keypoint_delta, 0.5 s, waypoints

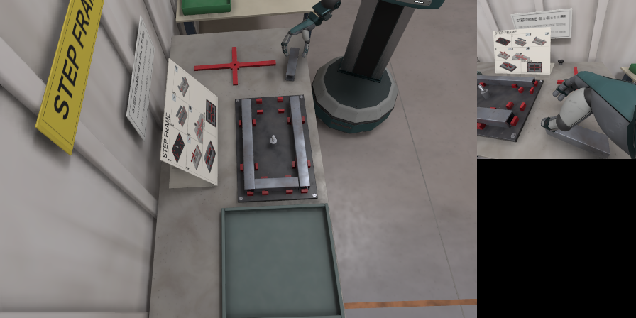R 165 1051 968, -11 72 -69, -99 0 16, 53, tips 15 13 124, 21 81 125, 4 81 126. Base. Camera 2040, -6 90 42, 100 7 0

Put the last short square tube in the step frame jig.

R499500498505501500496501502t500499500i500500500m500501500 B454501478
